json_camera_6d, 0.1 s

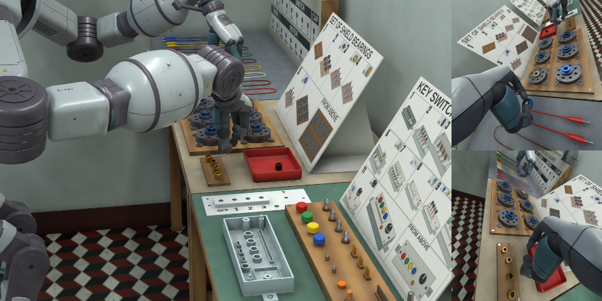R 14 -3 1697, 1 92 40, 40 -37 84, 7, tips 24 39 134, 26 78 136, 9 54 92. L 1 -225 2137, 0 92 40, -71 -28 65, 6, tips 24 -38 134, 27 -74 136, 8 -55 83. Base. Camera 707, -1 -92 -40
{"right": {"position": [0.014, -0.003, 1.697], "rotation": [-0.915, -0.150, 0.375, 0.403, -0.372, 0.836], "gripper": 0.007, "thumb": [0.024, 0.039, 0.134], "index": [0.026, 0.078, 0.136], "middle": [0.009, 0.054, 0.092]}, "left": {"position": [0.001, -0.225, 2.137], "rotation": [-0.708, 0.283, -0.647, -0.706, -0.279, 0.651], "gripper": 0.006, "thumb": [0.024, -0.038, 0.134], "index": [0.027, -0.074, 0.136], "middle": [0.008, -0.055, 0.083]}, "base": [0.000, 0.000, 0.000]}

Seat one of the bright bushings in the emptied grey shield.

{"right": {"position": [-0.017, -0.004, 1.703], "rotation": [-0.947, -0.127, 0.295, 0.321, -0.382, 0.866], "gripper": 0.007, "thumb": [0.024, 0.038, 0.134], "index": [0.026, 0.078, 0.136], "middle": [0.009, 0.054, 0.093]}, "left": {"position": [0.001, -0.225, 2.137], "rotation": [-0.708, 0.284, -0.646, -0.706, -0.280, 0.651], "gripper": 0.000, "thumb": [0.025, -0.043, 0.132], "index": [0.028, -0.070, 0.134], "middle": [0.008, -0.055, 0.082]}, "base": [0.000, 0.000, 0.000]}
